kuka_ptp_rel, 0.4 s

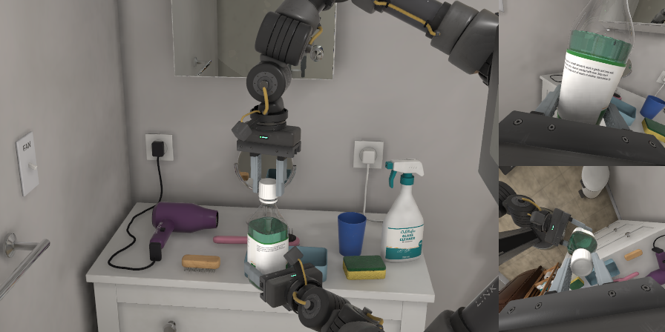R joints 119 21 -127 108 -57 19 -80, 511 -183 336, 0 1 -100, 96 -29 -1, 36. L joints 32 4 -83 76 21 -3 35, 515 -187 167, 57 -82 -3, -82 -57 -1, 67. Torso joints 920. Camera 412 950 800, 11 -93 -35, -99 -12 0

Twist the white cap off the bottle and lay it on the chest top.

R: PTP_REL {A1 0.47, A2 -0.48, A3 -1.15, A4 0.00, A5 1.10, A6 0.10, A7 -41.13}
R: GRIP(30.0)
L: PTP_REL {A1 -0.10, A2 -0.11, A3 -0.03, A4 -0.46, A5 0.06, A6 0.37, A7 0.03}
L: GRIP(64.6)
SET_torso({t1 1.0})
